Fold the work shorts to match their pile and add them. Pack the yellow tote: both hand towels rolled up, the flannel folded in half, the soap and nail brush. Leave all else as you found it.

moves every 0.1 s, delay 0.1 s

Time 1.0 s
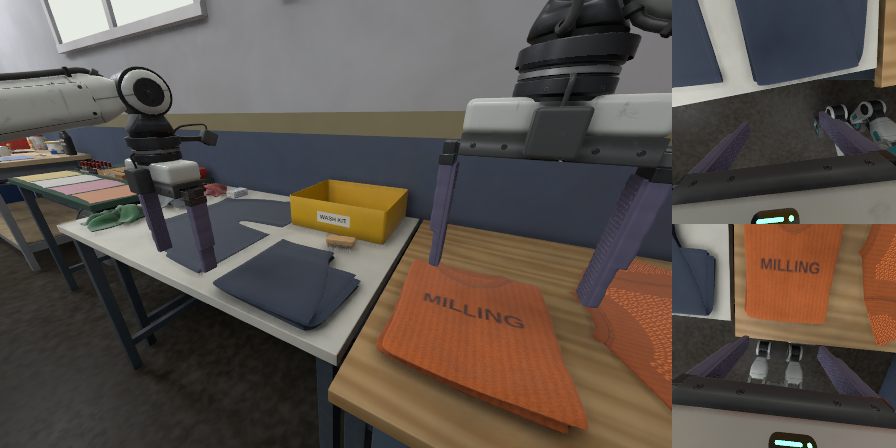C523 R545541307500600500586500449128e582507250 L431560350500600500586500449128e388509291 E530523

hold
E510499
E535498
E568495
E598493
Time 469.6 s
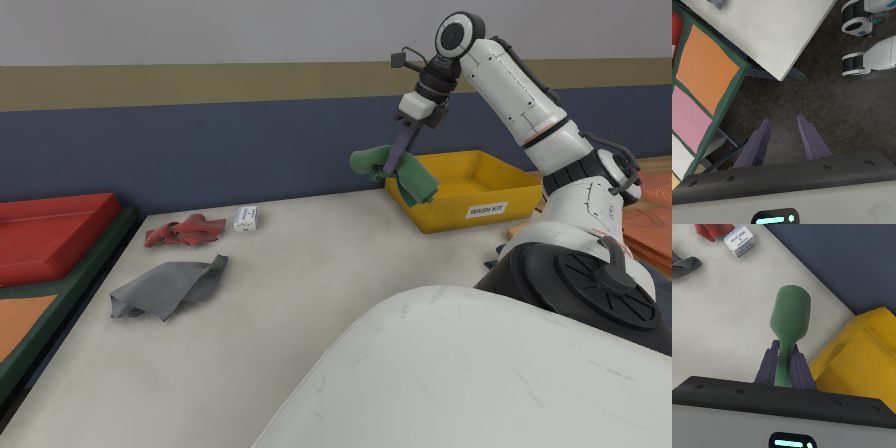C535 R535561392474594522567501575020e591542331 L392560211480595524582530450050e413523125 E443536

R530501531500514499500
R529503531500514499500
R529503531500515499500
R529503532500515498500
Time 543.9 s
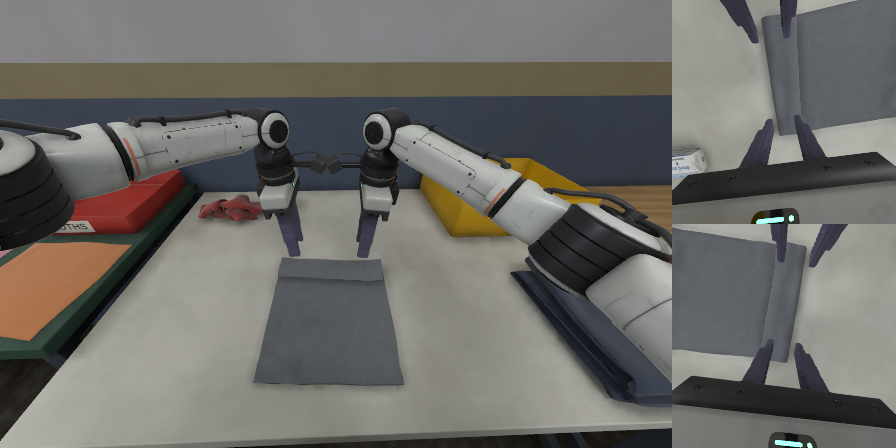C535 R516596360491600505504495600039e568545300 L478596361510599504496504400039e426526299 E500535

B499500500
R500500501 L501500501
hold
hold
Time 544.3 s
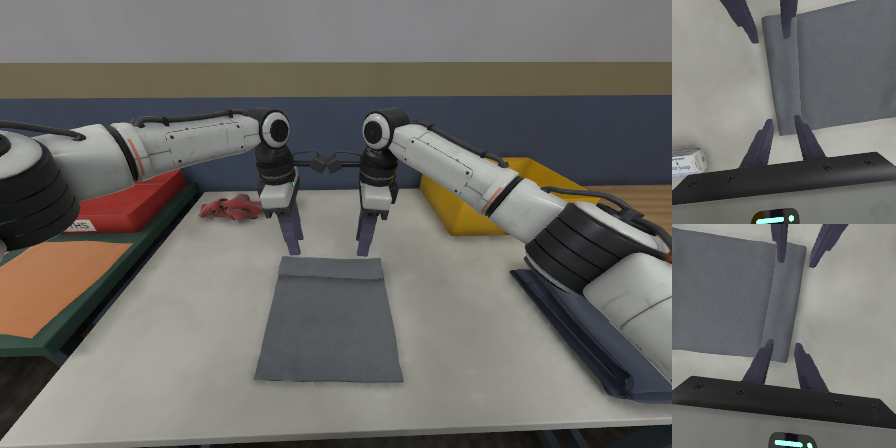C535 R516596361492600505504495600039e567545299 L478596362510599504496505400039e427526299 E500535

hold
R500508502499500500500 L500508501499500500504
R501516503497499500504 L500516503498499500500
R501520504496499500500 L501520504497499500500
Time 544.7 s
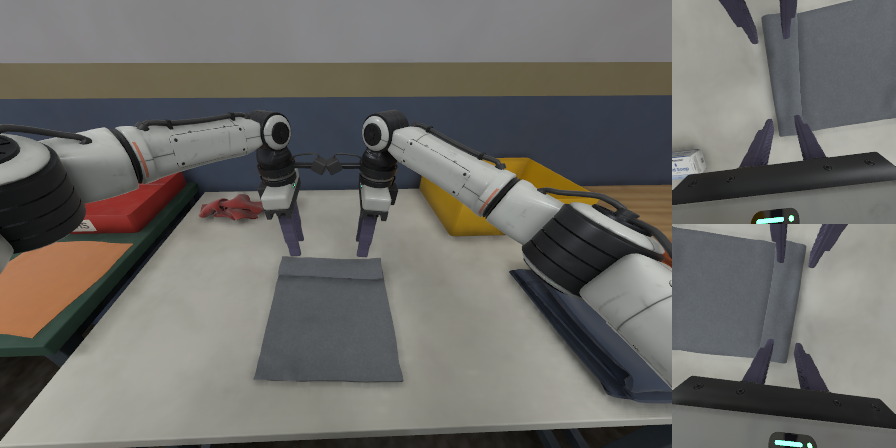C535 R516598361492600504504496600039e566545300 L478598362509599503497504400039e428527299 E500535

R500519503497499500500 L500518503497500500500
R500514502499500500497 L500514501
R500510501 L500510501
R500508500500500500500 L500508500
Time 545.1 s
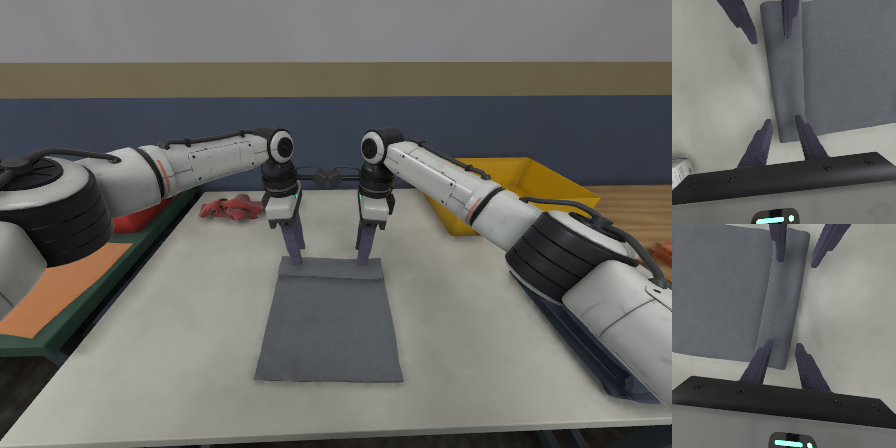C535 R516605362491600500503500600043e562547300 L478605363510600500497500400043e432532300 E500535

R500508500 L500508500
R500508500 L500508500500499501503
R500509500 L500508500
R501509500 L500509500500500500500
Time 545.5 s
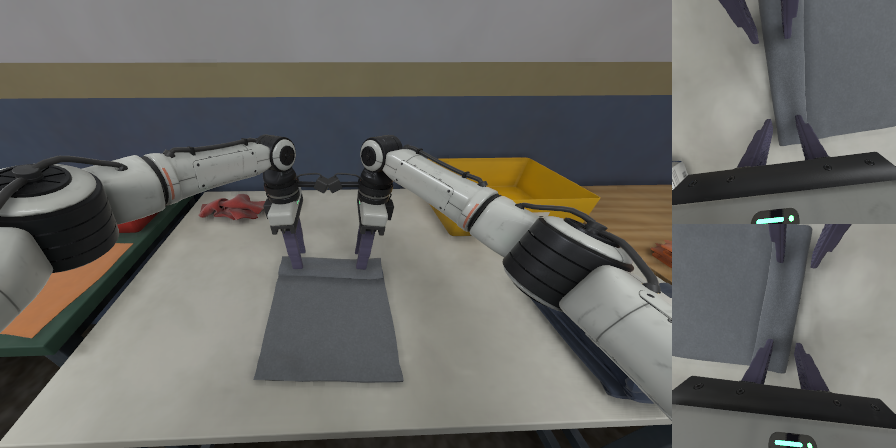C535 R516609362491600500503500600040e562549299 L478609363509600500498500400043e432534300 E500535

R500508500500500500495 L500508500500500500492
L500505499500500500500
R500504499500500500494 L500504498500500500484
R500503498 L500503498
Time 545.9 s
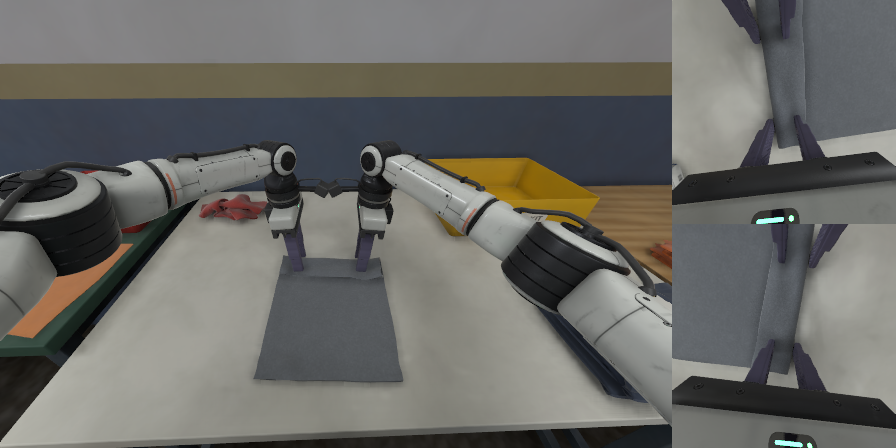C535 R516611362491600500503500600029e562551300 L478611363509600500498500400030e432535301 E500535

R500503498500500500494 L500503498500500500493
R500504497
R500504498500500500494 L499503498500500500494
R500503498
